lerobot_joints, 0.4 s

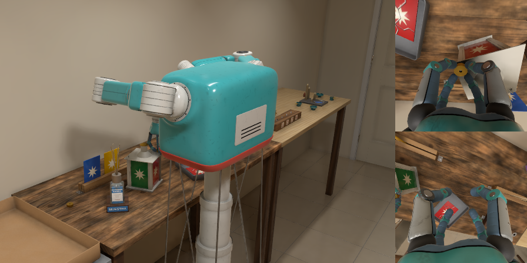R joints 68 68 -67 124 -109 78 5, 435 -249 266, 30 3 -95, -35 -92 -14, 50, tips 0 -32 123, 32 0 123, 0 32 123, -32 0 122. L joints 86 11 -91 89 -95 71 -124, 351 -55 155, 0 -1 -100, -77 64 -1, 24, tips 0 19 122, 20 0 123, 0 -19 122, -18 0 122. Torso joints 614. Base. Camera -800 1154 829, 58 -74 -33, -78 -62 3
{"right_j1.pos": 68.1, "right_j2.pos": 68.2, "right_j3.pos": -67.3, "right_j4.pos": 124.4, "right_j5.pos": -108.9, "right_j6.pos": 78.4, "right_j7.pos": 4.5, "right_grip.pos": 40, "right_thumb_x.pos": 0.0, "right_thumb_y.pos": -31.8, "right_thumb_z.pos": 122.9, "right_index_x.pos": 31.6, "right_index_y.pos": 0.0, "right_index_z.pos": 123.0, "right_middle_x.pos": 0.0, "right_middle_y.pos": 31.7, "right_middle_z.pos": 122.7, "right_ring_x.pos": -31.9, "right_ring_y.pos": 0.0, "right_ring_z.pos": 122.5, "left_j1.pos": 86.2, "left_j2.pos": 10.7, "left_j3.pos": -91.2, "left_j4.pos": 88.5, "left_j5.pos": -95.5, "left_j6.pos": 71.5, "left_j7.pos": -124.4, "left_grip.pos": 19, "left_thumb_x.pos": 0.0, "left_thumb_y.pos": 18.8, "left_thumb_z.pos": 122.5, "left_index_x.pos": 19.8, "left_index_y.pos": 0.0, "left_index_z.pos": 123.3, "left_middle_x.pos": 0.0, "left_middle_y.pos": -19.0, "left_middle_z.pos": 122.4, "left_ring_x.pos": -17.9, "left_ring_y.pos": 0.0, "left_ring_z.pos": 122.1, "t1.pos": 613.7, "forward.pos": 0.0, "left.pos": 0.0, "turn_left.pos": 0.0}

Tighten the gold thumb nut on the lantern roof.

{"right_j1.pos": 68.1, "right_j2.pos": 68.2, "right_j3.pos": -67.3, "right_j4.pos": 124.4, "right_j5.pos": -108.8, "right_j6.pos": 78.4, "right_j7.pos": 4.5, "right_grip.pos": 40, "right_thumb_x.pos": 0.0, "right_thumb_y.pos": -31.9, "right_thumb_z.pos": 122.9, "right_index_x.pos": 32.2, "right_index_y.pos": 0.0, "right_index_z.pos": 122.9, "right_middle_x.pos": 0.0, "right_middle_y.pos": 31.8, "right_middle_z.pos": 122.6, "right_ring_x.pos": -32.0, "right_ring_y.pos": 0.0, "right_ring_z.pos": 122.4, "left_j1.pos": 84.4, "left_j2.pos": 11.1, "left_j3.pos": -88.4, "left_j4.pos": 89.2, "left_j5.pos": -97.4, "left_j6.pos": 74.5, "left_j7.pos": -69.4, "left_grip.pos": 22, "left_thumb_x.pos": 0.0, "left_thumb_y.pos": 20.9, "left_thumb_z.pos": 122.4, "left_index_x.pos": 22.6, "left_index_y.pos": 0.0, "left_index_z.pos": 123.1, "left_middle_x.pos": 0.0, "left_middle_y.pos": -20.7, "left_middle_z.pos": 122.5, "left_ring_x.pos": -21.4, "left_ring_y.pos": 0.0, "left_ring_z.pos": 122.2, "t1.pos": 613.1, "forward.pos": 0.1, "left.pos": 0.0, "turn_left.pos": 0.0}
